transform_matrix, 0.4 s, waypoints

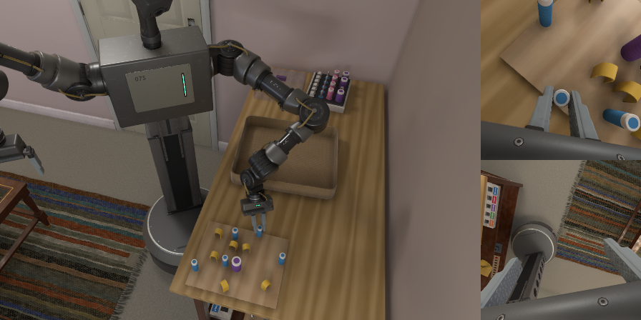R 432 -425 472, 0 0 -100, 0 -100 0, 110. L 545 236 58, 50 -3 -87, -5 -100 0, 21. Base. Camera 1154 -27 1194, -63 19 -75, 29 96 1
right matrix: 1.000 0.002 -0.001 0.432 0.002 -1.000 -0.003 -0.425 -0.001 0.003 -1.000 0.472; gripper: 0.110
left matrix: 0.866 -0.048 0.498 0.545 -0.041 -0.999 -0.026 0.236 0.499 0.002 -0.867 0.058; gripper: 0.021
base: 0.000 0.000 0.000

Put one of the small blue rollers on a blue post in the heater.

right matrix: 1.000 0.003 -0.001 0.432 0.003 -1.000 -0.003 -0.425 -0.001 0.003 -1.000 0.472
left matrix: 0.865 -0.048 0.499 0.545 -0.041 -0.999 -0.025 0.237 0.500 0.001 -0.866 0.068; gripper: 0.014
